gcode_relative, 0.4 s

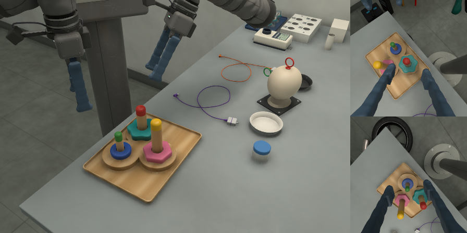R 494 -116 1025, 0 0 -100, -100 -8 0, 69. L 424 81 1012, 8 -49 -87, -98 14 -16, 62. Camera 1113 -101 1440, -73 25 -64, 33 94 0

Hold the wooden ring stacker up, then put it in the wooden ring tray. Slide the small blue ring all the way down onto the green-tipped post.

M2
